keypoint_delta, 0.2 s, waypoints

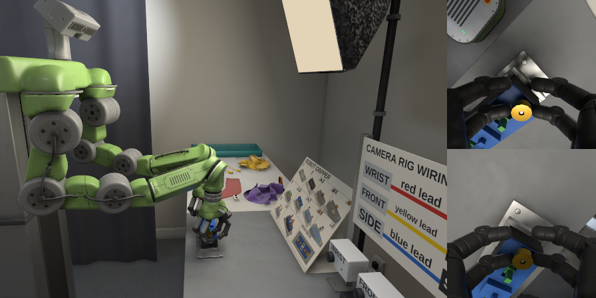R -29 550 903, -1 100 0, -77 0 -64, 20, tips 19 -17 130, 18 19 130, -18 20 131, -18 -20 131. L -70 550 1073, 0 100 0, 62 0 78, 20, tips 18 17 130, 18 -19 131, -18 -20 131, -18 20 131. Base. Camera 604, 0 25 97, 100 -2 0

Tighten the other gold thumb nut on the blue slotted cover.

R500500501496500498507500500t500501500i500497499m500497499r500504499 L500500498499499506499499496t500501499i500503497m500504498r500496497 B500499500
